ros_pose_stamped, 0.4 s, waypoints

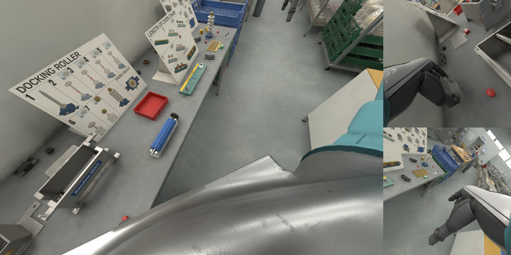R 561 -609 361, 0 0 -100, 81 -59 0, 72, tips 15 -12 123, 16 106 124, 6 44 74. L 362 652 66, 0 0 -100, -83 56 0, 36, tips 15 -12 124, 15 -82 126, 6 -44 68. Base. Camera 128 -27 539, 49 -21 -85, -40 -92 0
right_pose: {position: {x: 0.5609, y: -0.6089, z: 0.3609}, orientation: {x: -0.892, y: -0.453, z: -0.001, w: 0.001}}
right_gripper: {position: 0.0718}
right_thumb: {thumb_x: 0.0152, thumb_y: -0.0123, thumb_z: 0.1230}
right_index: {index_x: 0.0157, index_y: 0.1055, index_z: 0.1238}
right_middle: {middle_x: 0.0061, middle_y: 0.0436, middle_z: 0.0742}
left_pose: {position: {x: 0.3616, y: 0.6517, z: 0.0658}, orientation: {x: 0.471, y: -0.882, z: 0.000, w: 0.001}}
left_gripper: {position: 0.0362}
left_thumb: {thumb_x: 0.0152, thumb_y: -0.0118, thumb_z: 0.1245}
left_index: {index_x: 0.0153, index_y: -0.0822, index_z: 0.1255}
left_middle: {middle_x: 0.0062, middle_y: -0.0437, middle_z: 0.0678}
base: {forward: 0.0000, left: 0.0000, turn_left: 0.000}

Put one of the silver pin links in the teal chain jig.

right_pose: {position: {x: 0.5608, y: -0.6091, z: 0.3608}, orientation: {x: -0.892, y: -0.453, z: -0.001, w: 0.001}}
right_gripper: {position: 0.0716}
right_thumb: {thumb_x: 0.0150, thumb_y: -0.0120, thumb_z: 0.1231}
right_index: {index_x: 0.0156, index_y: 0.1056, index_z: 0.1240}
right_middle: {middle_x: 0.0059, middle_y: 0.0434, middle_z: 0.0746}
left_pose: {position: {x: 0.3689, y: 0.5956, z: 0.1277}, orientation: {x: 0.465, y: -0.885, z: 0.001, w: 0.003}}
left_gripper: {position: 0.0215}
left_thumb: {thumb_x: 0.0162, thumb_y: -0.0254, thumb_z: 0.1233}
left_index: {index_x: 0.0162, index_y: -0.0692, index_z: 0.1245}
left_middle: {middle_x: 0.0062, middle_y: -0.0437, middle_z: 0.0639}
base: {forward: 0.0001, left: -0.0003, turn_left: 0.000}
